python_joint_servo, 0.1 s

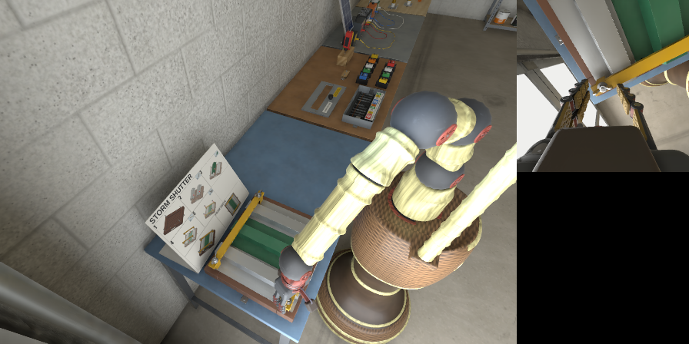R joints -61 18 36 90 0 35 87, 298 488 905, 0 0 -100, -43 -90 0, 58. Torso joints 259. Base. Camera 226 769 1834, 34 -57 -75, -87 -49 -3
arm.servo_j([-1.069, 0.320, 0.632, 1.569, -0.004, 0.615, 1.521])
arm.gripper.move(0.058)
torso.move(0.259)
base.move(0.000, 0.000, 0.000)

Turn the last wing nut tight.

arm.servo_j([-1.068, 0.320, 0.632, 1.569, -0.003, 0.616, 1.096])
